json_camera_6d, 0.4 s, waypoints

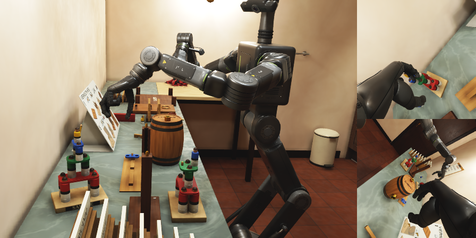R -12 -200 1601, -37 92 11, 14 17 -98, 39, tips 15 20 124, 24 73 126, 6 74 126, -10 40 66, -21 39 60. L -206 -15 1124, -9 99 7, 99 10 -3, 49, tips 15 -15 124, 24 -79 126, 6 -79 126, -10 -40 66, -21 -39 59. Base. Camera 602, 5 -96 -28
{"right": {"position": [-0.012, -0.200, 1.601], "rotation": [0.918, 0.347, 0.190, 0.136, 0.174, -0.975], "gripper": 0.039, "thumb": [0.015, 0.020, 0.124], "index": [0.024, 0.073, 0.126], "middle": [0.006, 0.074, 0.126], "ring": [-0.010, 0.040, 0.066], "little": [-0.021, 0.039, 0.060]}, "left": {"position": [-0.206, -0.015, 1.124], "rotation": [0.036, -0.065, 0.997, 0.995, 0.096, -0.030], "gripper": 0.049, "thumb": [0.015, -0.015, 0.124], "index": [0.024, -0.079, 0.126], "middle": [0.006, -0.079, 0.126], "ring": [-0.010, -0.040, 0.066], "little": [-0.021, -0.039, 0.059]}, "base": [0.000, 0.000, 0.000]}

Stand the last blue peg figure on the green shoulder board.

{"right": {"position": [-0.012, -0.199, 1.598], "rotation": [0.918, 0.347, 0.191, 0.136, 0.176, -0.975], "gripper": 0.039, "thumb": [0.015, 0.020, 0.124], "index": [0.024, 0.073, 0.126], "middle": [0.006, 0.074, 0.126], "ring": [-0.010, 0.040, 0.065], "little": [-0.021, 0.039, 0.060]}, "left": {"position": [-0.205, -0.014, 1.121], "rotation": [0.038, -0.066, 0.997, 0.995, 0.097, -0.031], "gripper": 0.049, "thumb": [0.015, -0.015, 0.124], "index": [0.024, -0.079, 0.126], "middle": [0.006, -0.079, 0.126], "ring": [-0.010, -0.041, 0.065], "little": [-0.021, -0.039, 0.059]}, "base": [0.037, 0.109, 0.002]}
